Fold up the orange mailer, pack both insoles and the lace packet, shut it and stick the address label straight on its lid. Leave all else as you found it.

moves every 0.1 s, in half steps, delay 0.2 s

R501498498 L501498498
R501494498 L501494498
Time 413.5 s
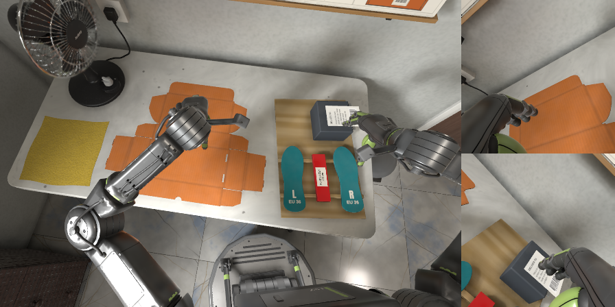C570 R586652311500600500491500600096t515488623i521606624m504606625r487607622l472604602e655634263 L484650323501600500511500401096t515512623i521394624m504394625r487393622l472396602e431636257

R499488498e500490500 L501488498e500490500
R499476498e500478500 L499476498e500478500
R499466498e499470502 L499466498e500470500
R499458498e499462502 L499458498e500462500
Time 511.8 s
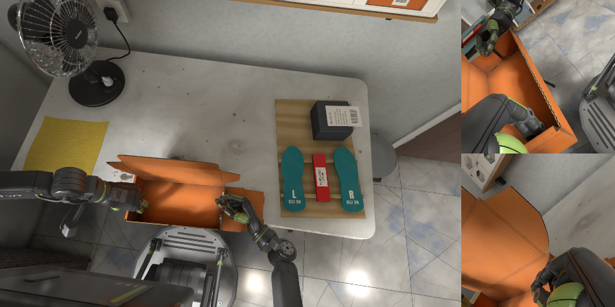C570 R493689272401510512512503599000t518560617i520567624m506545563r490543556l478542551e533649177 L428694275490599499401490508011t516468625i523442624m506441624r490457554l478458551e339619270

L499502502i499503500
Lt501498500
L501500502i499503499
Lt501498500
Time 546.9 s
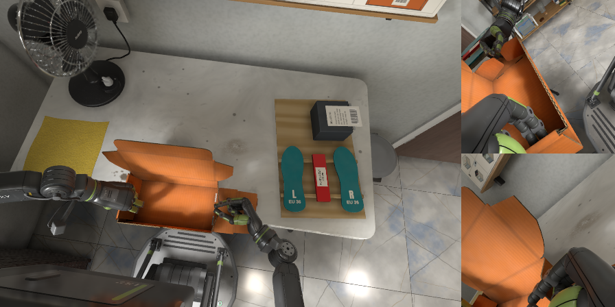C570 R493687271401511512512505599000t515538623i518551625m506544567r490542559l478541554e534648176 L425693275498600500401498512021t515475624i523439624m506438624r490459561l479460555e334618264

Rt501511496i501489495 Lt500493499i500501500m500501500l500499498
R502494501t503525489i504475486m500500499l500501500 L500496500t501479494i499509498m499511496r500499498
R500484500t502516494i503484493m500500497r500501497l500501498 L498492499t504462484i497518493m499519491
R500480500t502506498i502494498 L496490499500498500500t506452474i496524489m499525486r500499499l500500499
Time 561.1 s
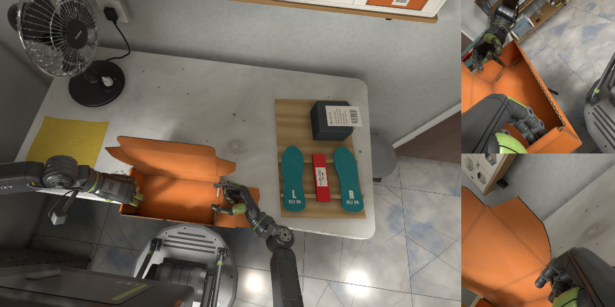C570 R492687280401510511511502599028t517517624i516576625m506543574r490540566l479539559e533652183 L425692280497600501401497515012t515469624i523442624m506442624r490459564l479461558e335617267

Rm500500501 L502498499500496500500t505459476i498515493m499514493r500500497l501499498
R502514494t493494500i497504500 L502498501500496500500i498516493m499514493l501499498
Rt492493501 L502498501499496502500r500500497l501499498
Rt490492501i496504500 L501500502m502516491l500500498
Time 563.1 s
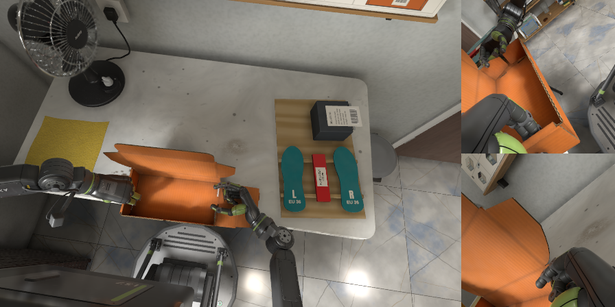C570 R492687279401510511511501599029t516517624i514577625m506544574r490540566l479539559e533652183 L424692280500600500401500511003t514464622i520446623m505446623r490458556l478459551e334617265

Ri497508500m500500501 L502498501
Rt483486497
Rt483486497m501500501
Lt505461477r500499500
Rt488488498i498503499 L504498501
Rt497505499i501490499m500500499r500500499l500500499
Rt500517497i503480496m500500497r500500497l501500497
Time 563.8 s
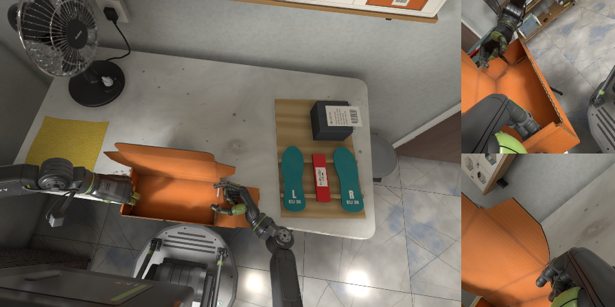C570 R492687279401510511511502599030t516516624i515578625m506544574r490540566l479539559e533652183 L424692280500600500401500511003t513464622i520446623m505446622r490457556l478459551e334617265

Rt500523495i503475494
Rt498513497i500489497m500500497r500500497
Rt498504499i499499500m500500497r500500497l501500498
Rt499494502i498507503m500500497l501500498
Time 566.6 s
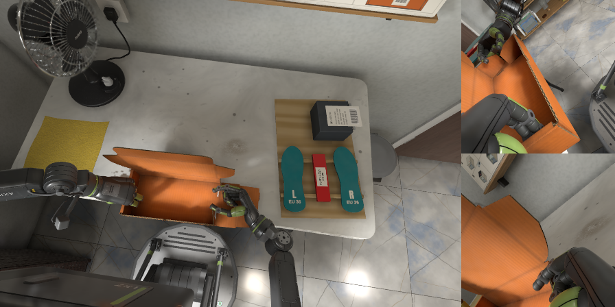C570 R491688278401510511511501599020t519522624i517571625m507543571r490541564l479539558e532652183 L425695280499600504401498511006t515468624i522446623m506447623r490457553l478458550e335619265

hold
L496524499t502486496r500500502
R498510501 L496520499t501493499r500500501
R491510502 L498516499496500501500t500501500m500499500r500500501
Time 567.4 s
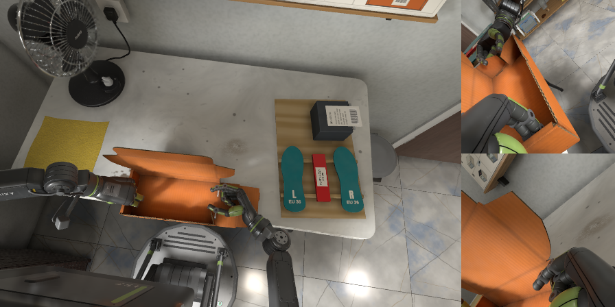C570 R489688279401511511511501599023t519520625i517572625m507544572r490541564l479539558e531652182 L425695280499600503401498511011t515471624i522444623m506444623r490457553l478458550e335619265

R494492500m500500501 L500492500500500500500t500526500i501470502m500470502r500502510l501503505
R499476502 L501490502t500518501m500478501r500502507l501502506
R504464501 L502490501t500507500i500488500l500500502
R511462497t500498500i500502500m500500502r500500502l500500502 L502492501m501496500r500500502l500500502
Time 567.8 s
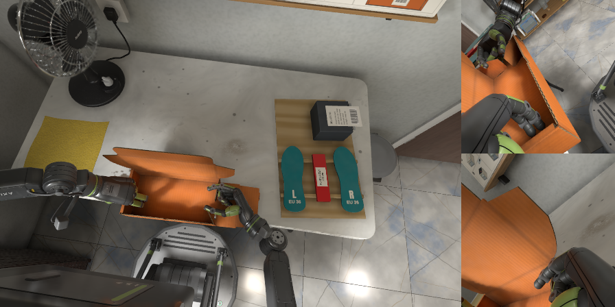C570 R487686279401511511511502599027t515517625i516576625m507544572r490541564l479539558e532652181 L425694280499600504401498511068t515496624i524414626m506414625r490460561l478461555e335619265

R532472490i500502500 L500494500t500499500r500500502l500500502
R539486487
R523496492 Lr500500502
Lr500500502l501500501
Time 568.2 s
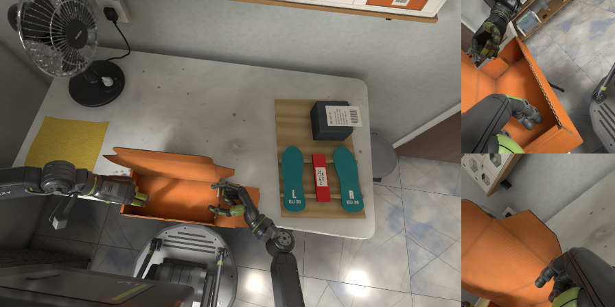C570 R493680277401511511511502599030t515516625i515578625m506544574r490541566l479539559e536648179 L425693280499600504401498511072t515497624i524410626m507410625r490460564l478461558e334618265

Ll501500501
R500498500
R504496501
R508492500502500501500 L498500499
R528490495
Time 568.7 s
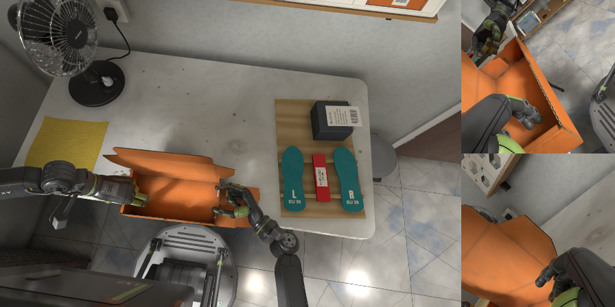C570 R493680277401511511511503599030t515516625i515578625m506544574r490541566l479539560e536648178 L425693280499600504401498511072t515497624i524410626m507410625r490460565l479461559e334618265

R552492485502498499500
R545496487
R520498495 L501500498
R502500499
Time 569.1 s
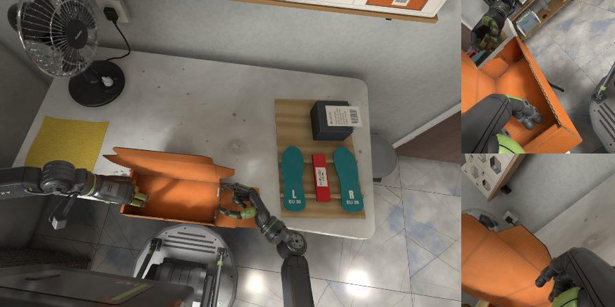C570 R501678275401511511511501599030t515516625i515578625m506544574r490541566l479539560e539646178 L425693280499600504401498511072t515497624i524410626m507410625r490460566l479461559e334618264

hold
hold
hold
L500500500
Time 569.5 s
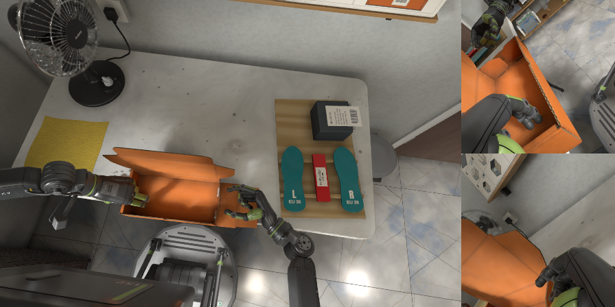C570 R502678275401511510510501599030t515516625i515578625m506544574r490541566l479539560e539646178 L425693280499600504401498511072t515497624i524410626m507410625r490460566l479461559e334618264

L498500499
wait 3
Rt500498500i500503501m500500502
Rt500491501i502510502m499502516
Rt500482500i505520500m498519538
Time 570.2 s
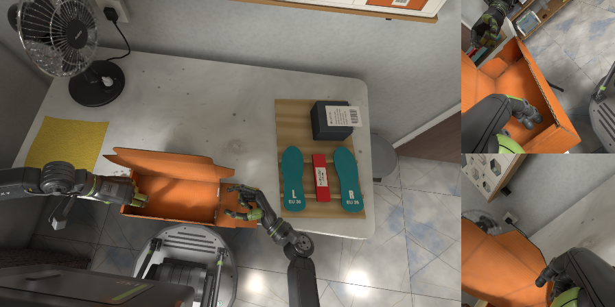C570 R502678275401511510510501599031t515515625i515579626m506544575r490541566l479539560e539646178 L424693280499600504401498511072t515497624i524410626m507410625r490460566l479461559e334618264

Rt500476499i506522498m499549547
Rt500480497i507518497m501558534
Rt500488498m502545514
Rm501523501
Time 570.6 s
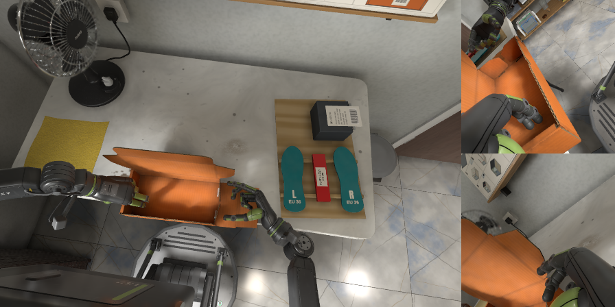C570 R502678275401511510510501599086t515492624i521603625m505584624r490541566l479539560e539646178 L424693280499600504401498511072t515497624i524410626m507410625r490460566l479461559e334618264

hold
Rt500504501i500497501m500498500
R503502495508496494500t500516501i500488501m500488500 L505498505502500499500
R509508488518490486500t500516501 L511498511504500499500
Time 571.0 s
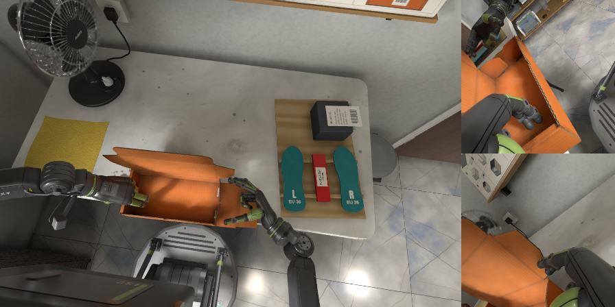C570 R502678275401511510510501599096t515489623i524606624m506606625r490541566l479539560e539646178 L424693280499600504401498511072t515497624i524410626m507410625r490460566l479461559e334618264

R513512483524486480500t500513500i500488500m500488500 L515498514506500500500
R517512484527486478500t500511500i500489500m500488500 L515498514506500500500
R519512484527486478500t500507500i500488500m500488500 L513498514506500500500
R519514484526484480500t500508500i500488500m500488500 L513498514506500500500
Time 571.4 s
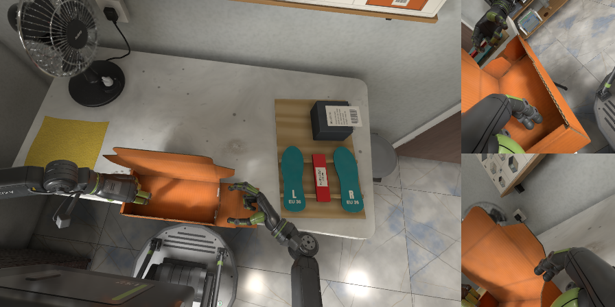C570 R505681272403523504500484599069t515506624i524590625m506590625r490541566l479539560e539647179 L427693283499600508401498511072t515497624i524410626m507410625r490460566l479461559e336620265

R519516482526484480500t500505500i500495500m500495500 L515498514507500498500
R521514483526486480500i500495500m500495500 L513500514507500498500
R521514483527486478500t500499500i500499500m500499500e518494511 L510502511
R521514483525484478500t501513498i499492499m500492498r500500499l500500499e518494511 L506504508502500501500
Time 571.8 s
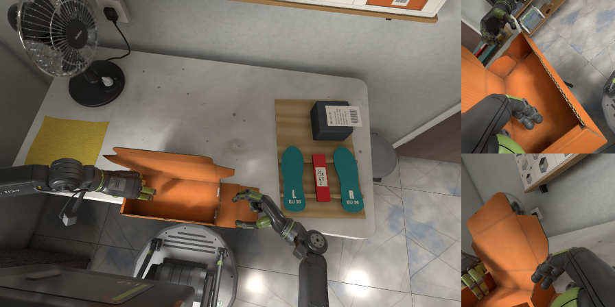C570 R510685268407537499485465593051t515514624i524580625m506580626r490541566l479539560e541648182 L430693286500599513401499511072t515497624i524410626m507410625r490460566l479461559e338621266

R521512483524484480500t500502500i500498500m500498500r500499500l501500500e512498509 L503508505502500501500
R521512483526486480500i500500501m501500500e511498507 L500510500
R519512482526484480500i500503501m500503501l500500501 L499510498
R517510482526484480500i500502500 L500508500
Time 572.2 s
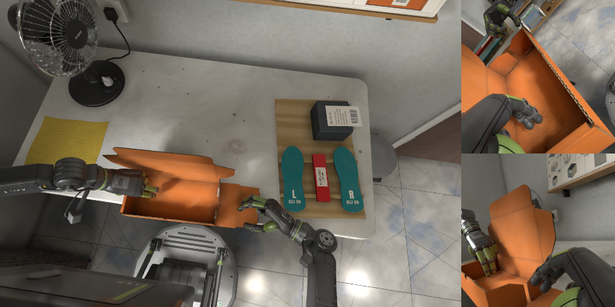C570 R515689264414552498469451581043t515518624i524576625m506576625r490540566l479539559e544647184 L431695288500599514401498511072t515497624i524410626m507410625r490460566l479461559e339623267

R517510484526486480500 L500508500
R516510486526486480500 L500506500
R514510487526484480500
R511510489526484480500
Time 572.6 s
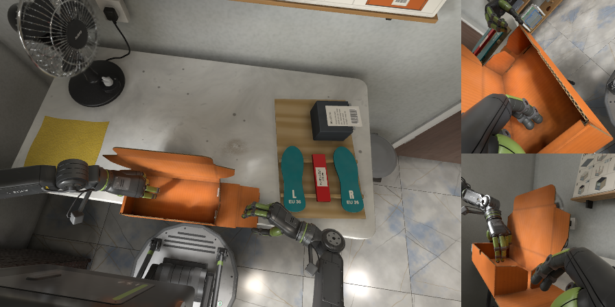C570 R519692260423564500452442566047t515516624i524578626m506577625r490540566l478539560e545646185 L431697288500599514401498511072t515497624i524410626m507410625r490460566l479461559e339624267

R509510490526484480500
R508510494526484480500
R505512497526486480500
R502512499528486481500
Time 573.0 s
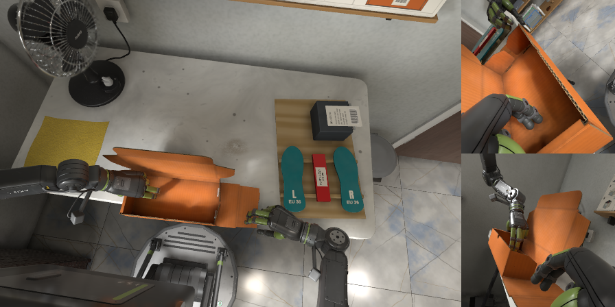C570 R522695259433574505436439547047t515516624i524578625m506577625r490540566l478539560e547645185 L431697288500599514401498511072t515497624i524410626m507410625r490460566l479461559e339624267

R499514502526484480500
R498516508526484480500
R498512506518488486500r500501500
hold
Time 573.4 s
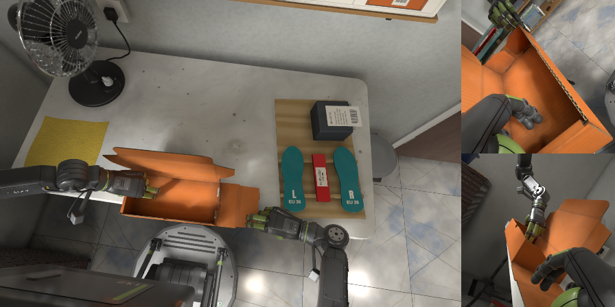C570 R523699260444581514423442526047t515516624i524578625m506577625r490540566l478539560e547646186 L431697288500599514401498511072t515497624i524410626m507410625r490460566l479461559e339624267

hold
L499508498
L499516498
L498522499
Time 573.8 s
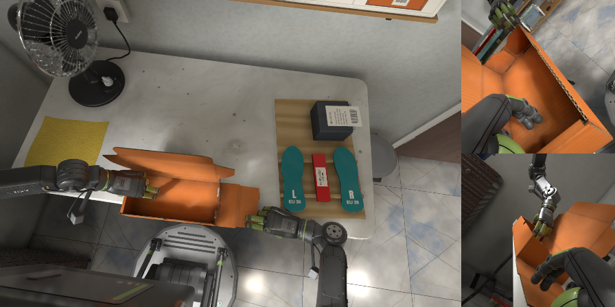C570 R523700260445582515421443522047t515516624i524578625m506577625r490540566l478539560e547646187 L431697288500599514401499511072t515497624i523410625m507410625r490460566l479461559e339624267

L496530499i501498500
L494530500i501496500
hold
Li501495501
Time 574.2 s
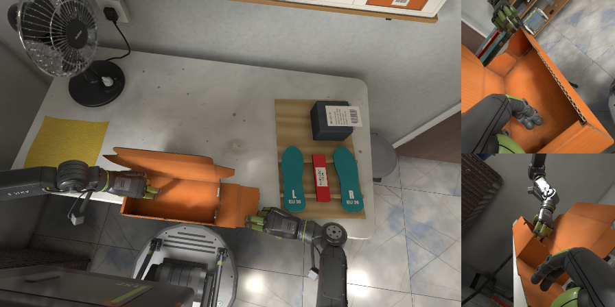C570 R523699259445582516421443522047t515516624i524578625m506577625r490541566l478539560e547646187 L432697287504599514401503511071t515497624i523413625m507410625r490460566l479461559e339624266

Lt501500500i502494501
Li502493501
L494524500
L494520498i502492500
Li502492500
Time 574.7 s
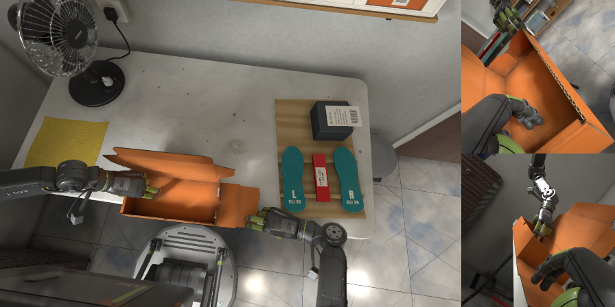C570 R523699259445582516421443522047t515516624i524578625m506577625r490541566l478539560e547646187 L432697288505599513401503511071t515497624i523413626m507410625r490460566l479461559e339624266

Li502491499
hold
hold
L496520493i502491499
L495520488i502491499
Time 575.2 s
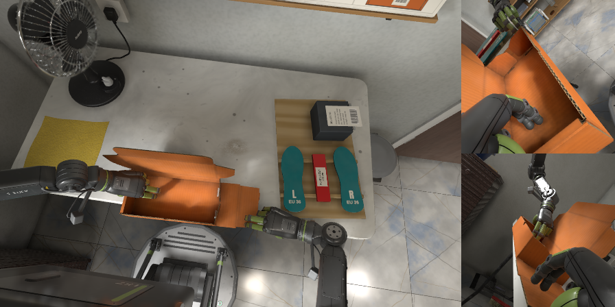C570 R523699260445582515421443522047t515516624i524578625m506577625r490541566l478539560e547646187 L431697288504599513401502511072t515497624i524411625m507410625r490460566l479461559e339624266

L496520482i502491499e505508497
L497520481i503491499e504508499
Li504493500
Li505495500
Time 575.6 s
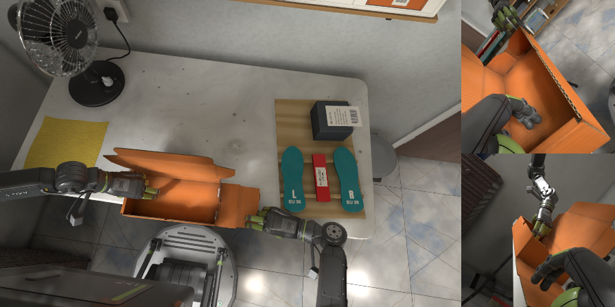C570 R523699260445582515421443523047t515516624i524578625m506577625r490541566l478539560e547646187 L431698286503599514401502510074t515497624i522407625m507410625r490460566l479461559e338624265

hold
Li504501501
Li504502501m499500500
R495498503 Li504504501
R489496503 Li504505501
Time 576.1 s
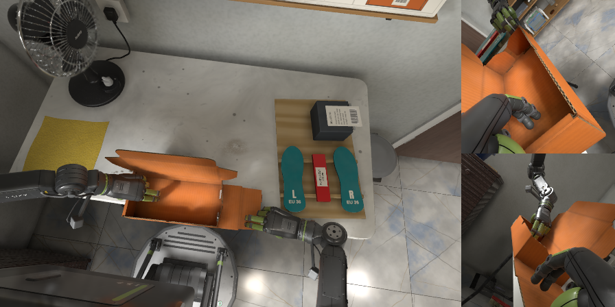C570 R523700260445582515421443522047t515516624i524578625m506577625r490541566l478539560e547646187 L432698285504599514401502510076t516497624i523403625m507409625r490460566l479461559e338624265

R476488504 Li504506501
R468474504 Li503507501
R474452503e508486479 Li503507501m501500500
R481432503499500496500 L491518494i503508501
